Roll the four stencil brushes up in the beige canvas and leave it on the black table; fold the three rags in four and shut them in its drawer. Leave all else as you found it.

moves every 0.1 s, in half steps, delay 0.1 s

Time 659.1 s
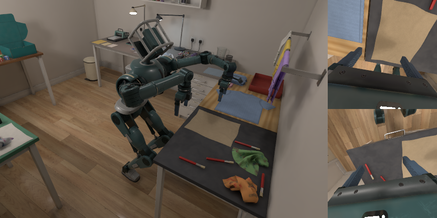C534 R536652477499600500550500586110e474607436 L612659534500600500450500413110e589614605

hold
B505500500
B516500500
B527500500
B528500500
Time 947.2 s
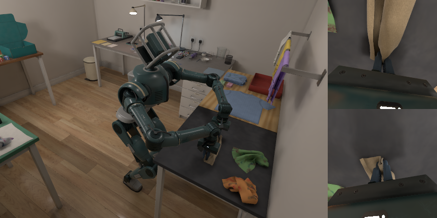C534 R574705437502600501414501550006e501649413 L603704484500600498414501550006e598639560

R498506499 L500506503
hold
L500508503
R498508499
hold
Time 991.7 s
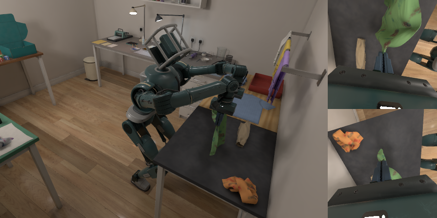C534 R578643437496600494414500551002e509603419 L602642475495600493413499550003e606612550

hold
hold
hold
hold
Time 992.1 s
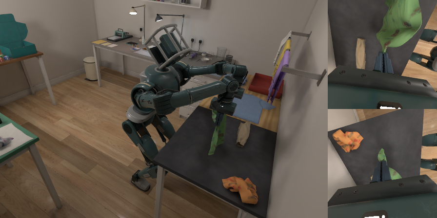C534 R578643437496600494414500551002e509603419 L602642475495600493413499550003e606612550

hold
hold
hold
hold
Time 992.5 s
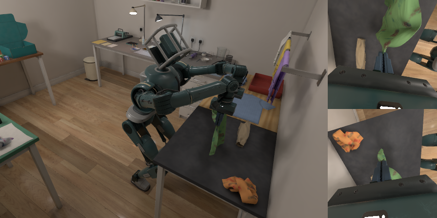C534 R578643437496600494414500551002e509603419 L602642475495600493413499550003e606612550

hold
hold
R498500513 L499500512
R494498525 L497500528
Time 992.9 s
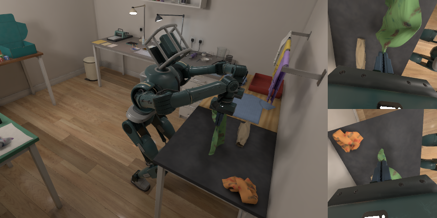C534 R578643438496600494414500551002e509602419 L602642476495600493413499550003e607612551

R493496537501500498500 L497498542e514490545
R490498545 L495498548500502500500e512480555
R488500548503500500500 L491498550e511486553
R486498547 L490500552500500500500
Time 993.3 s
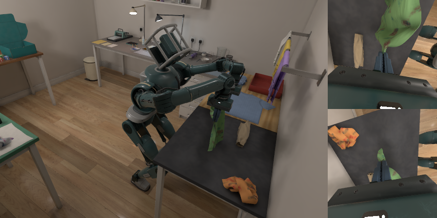C534 R575642447497600495414500550002e509601420 L600641486496600493414500551003e609609561

R486498547e497480510 L490500552
R485498546503500500500e492472514 L488500551
R483500544e492478511 L487500549
R481500543 L487500549
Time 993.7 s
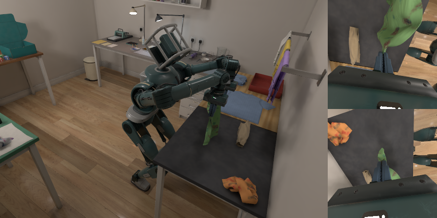C534 R572642457497600496414500550002e508596422 L598641497496600492414500551003e612610572

R480500545501500498500 L484500550501500498500
R478500544 L482498549
R477500542 L481500548
R477500542 L479500546
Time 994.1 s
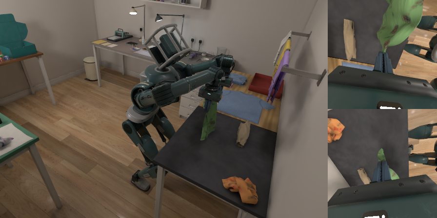C534 R567642466498600497414500550002e508594424 L594641508497600493414501550003e613610581

R475500541 L479500546
R474500540 L477500545
R473500537 L475502546
R473502537e491478516 L475502546e494498540
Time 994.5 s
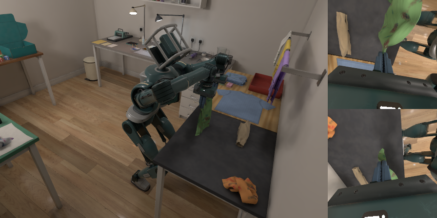C534 R562642475498600497414500550002e508592426 L589642518496600493414501551003e613611589

R472502539e484466523 L473502545e492496539
R470500538e481464526 L472502542
R471500533e480466525 L475500539
R475502529e480468525 L475500534
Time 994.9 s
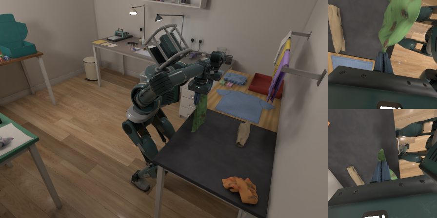C534 R555642483498600497414500550002e504584431 L583642527496600493414501551003e611611597

R481502523e483474520 L481500526
R486500517e488482513 L487502518
R493500507e493492507 L493502510
hold
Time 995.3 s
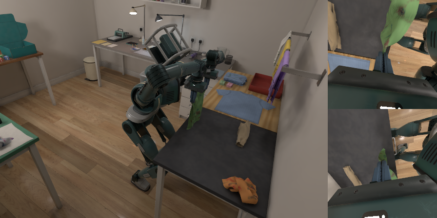C534 R552643487498600497414500550002e501580434 L579642532496600493414500551003e611611601

R500500500
hold
hold
hold
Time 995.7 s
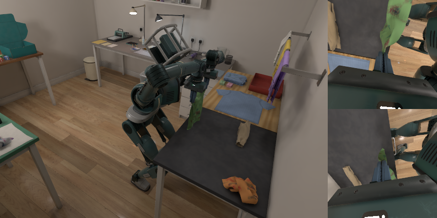C534 R552642487498600497414500550002e501580434 L580642532496600493414500551003e611611600

hold
hold
hold
hold
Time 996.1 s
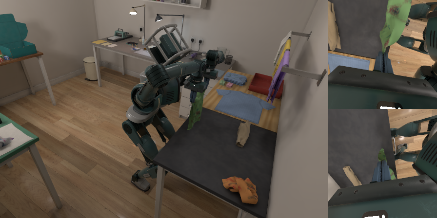C534 R552642487498600497414500550002e501580434 L580642532496600493414500551003e611611600

hold
hold
hold
hold
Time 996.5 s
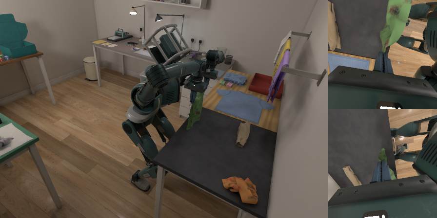C534 R552643487498600497414500550002e501580434 L580642532496600493414500551003e611611600

hold
hold
hold
hold
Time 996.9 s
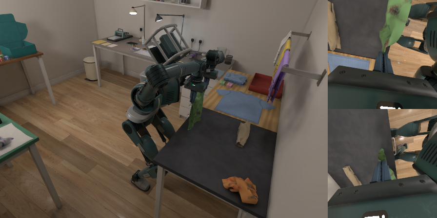C534 R552642487498600497414500550002e501580434 L580642532496600493414500551003e611611600

hold
hold
hold
hold
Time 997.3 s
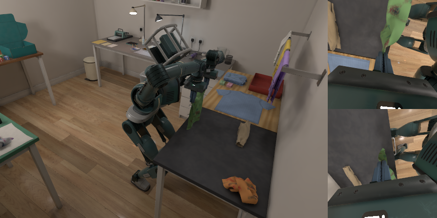C534 R552642487498600497414500550002e501580434 L580642532496600493414500551003e611611600

hold
hold
hold
hold
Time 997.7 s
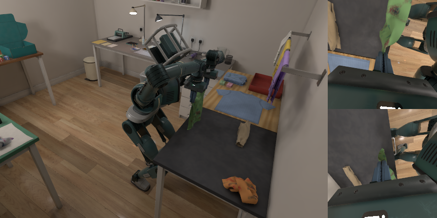C534 R552642487498600497414500550002e501580434 L580642532496600493414500551003e611611600

R498502499 L499500502
R496504499 L499502504
R496504499 L498504506
R494504498 L498506506
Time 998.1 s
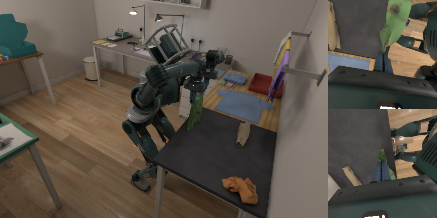C534 R551643487498600497414500550002e501580434 L579643533496600493414500551003e611611601

R494506498 L498506506
R493506500 L498506506
R493506500 L498504506
R494504498 L498504506
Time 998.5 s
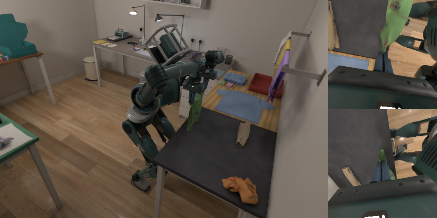C534 R550644487498600497414500550002e500581433 L579644534496600493414500551003e611612602

R497504498 L498504503
R498502499 L499502502
hold
R497500500
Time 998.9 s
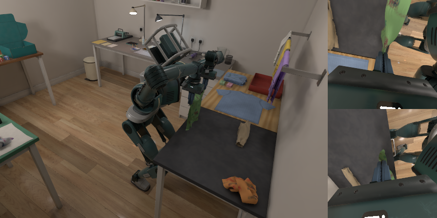C534 R549645486498600497414500550002e499581433 L579644534496600493414500551003e610612603

hold
R500500500
hold
hold
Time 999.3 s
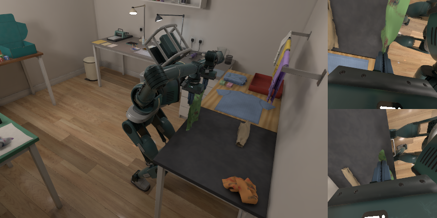C534 R549645486498600497414500550002e499581433 L579644534496600493414500551003e610612603

hold
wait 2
R505508496 L504510498499500502500
R512518494500502500500 L511520495
R520528490 L519528491
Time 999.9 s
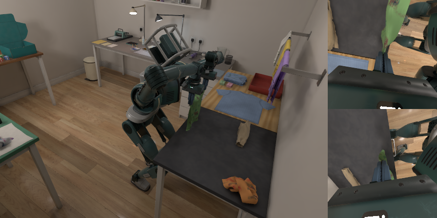C534 R551648485498600497414500551002e500582433 L580647534495600492414500551003e611614603

R524532488 L521532488
R526532484501500498500 L523532485
R527530483 L526530484
R527528483 L527528483
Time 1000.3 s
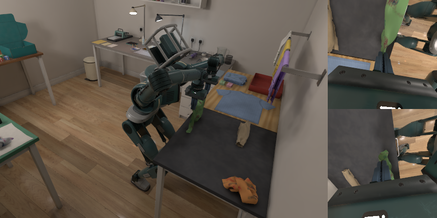C534 R556654482498600498414500551002e504584431 L585653531495600493414500551003e612618603

R529528484 L527528483
R529528484 L527528483
R529528484 L527528483
R526530484 L527528483
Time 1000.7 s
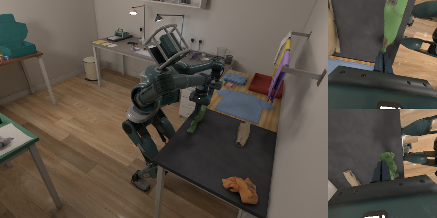C534 R563661478498600497414500551002e509587430 L592660527495600493414500551003e614622601

R526528484 L526528484
R527528483 L526528484497500500500e502512497
R529528484 L527528483e502510497
R529528484 L529528484e503510492
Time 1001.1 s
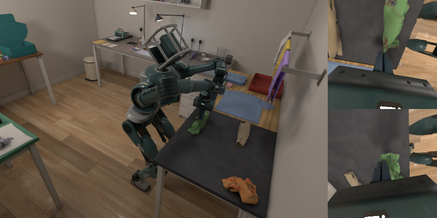C534 R569667475498600497414500551002e514591429 L598667523495600492414500551003e615625600

R529530484 L527528483
R527528483 L527528483
R527528483 L527528483
R528528485 L526528484
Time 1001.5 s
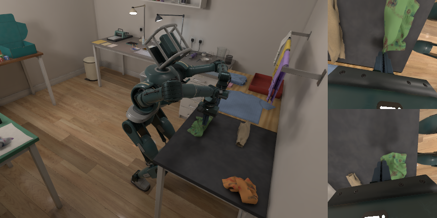C534 R575674471498600498414500551002e518594429 L604673519495600492414500551003e616628598

R528530485 L526528484
R527530483 L527528483
R527528483 L527528483500500500500
R529528484 L527528483
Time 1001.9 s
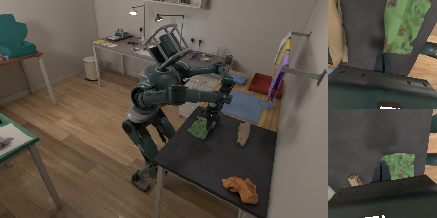C534 R581680468498600498414500551002e523599429 L610679516495600492414500551003e617631595

R529528484 L527528483
R527528483 L527528483
R527528483 L527528483
R529528484 L529528484
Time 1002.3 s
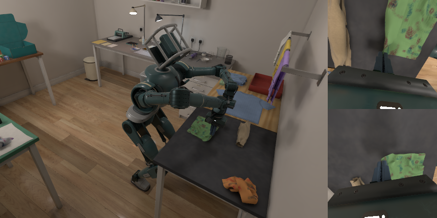C534 R587687464498600497414500551002e527603429 L616686512495600492414500551003e617634592

R528528485 L527528483
R527528483 L527528483
R527528483 L527528483
R529530484 L527528483e501504486
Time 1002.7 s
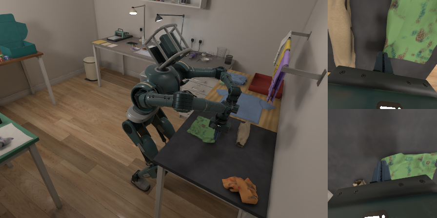C534 R593693460498600497414500551002e531608430 L622692508495600492414500551003e618637588

R529528484 L526528484
R526526484 L526524484
R522522486 L522522486
R517516490 L517518490
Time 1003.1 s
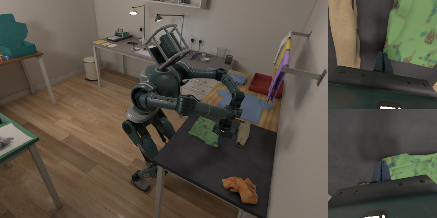C534 R598698457498600497414500551002e535613431 L627698505496600492414500551003e618639584

R512512494 L513512492
R507506497 L508506496
hold
R500500500
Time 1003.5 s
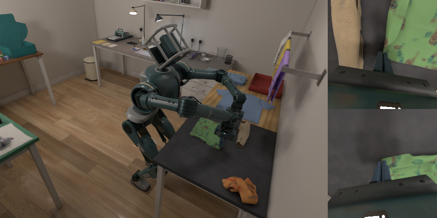C534 R600700457499600497414500551002e536615431 L629699505496600492414500551003e618640583

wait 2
R488486506 L490488507
R478472514 L477472515
R468458521e480462498 L468458521
R461452524 L462452525
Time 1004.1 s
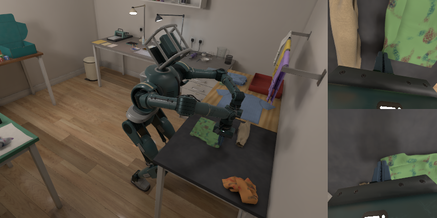C534 R595694459499600497414500551002e533610431 L624693507496600492414501551003e618638586

R456448523 L459448527
R455448524 L459448527
R457450526 L459450527
R457450526 L459450527
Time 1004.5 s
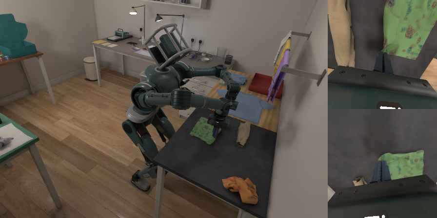C534 R585681465499600497414501551002e526601429 L614681514496600492414501551003e617633592

R455448524500500503500 L457450526502500501500
R455450524 L457450526
R458450524 L457450526e493470517
R456450523 L457450526
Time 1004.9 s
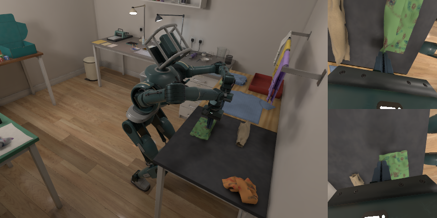C534 R575670471498600497414500551002e519595429 L605669519496600492414500550003e616628597

R455450522 L456450523
R455450522 L455450522
R455450522 L455452522
R452452522 L453452521
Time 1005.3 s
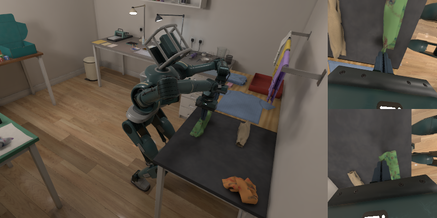C534 R565659475498600497414500551002e511589429 L594658524495600492414500551003e614622599

R450454521 L452454519
R448456517 L450456518
R445458507e451480499 L447458509
R441460500e445486495 L443460501
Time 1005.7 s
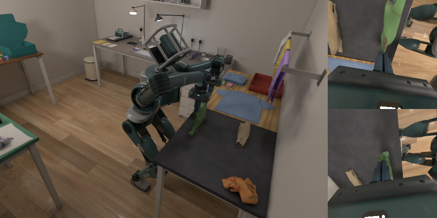C534 R554649478498600497414500551002e501585429 L583648527495600492414500551003e613616598

R440466491 L440466491
R440474481 L440474484
R444486475 L445486477e490462456
R451496472 L451496472500500500500
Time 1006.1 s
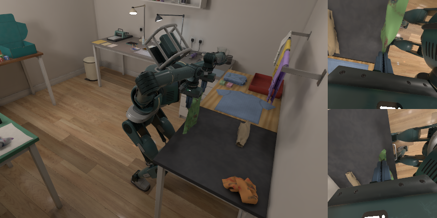C534 R542644475498600498414500551002e488586425 L572644524495600492414500551003e612608590

R464502474 L464502474
R478504479 L478504479
R488504489 L488504489
hold
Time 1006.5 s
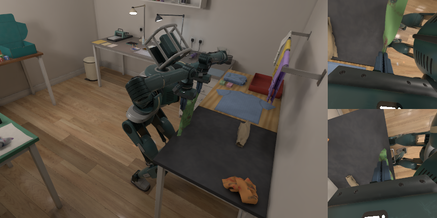C534 R536645470498600498414499551002e481590422 L566644519495600492414500551003e611605583

hold
hold
hold
hold
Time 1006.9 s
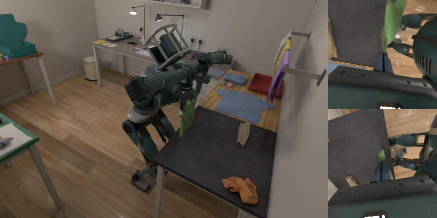C534 R536645470498600497414499551002e481590422 L566644519495600492414500551003e611605583

hold
hold
hold
R506510499 L507510497
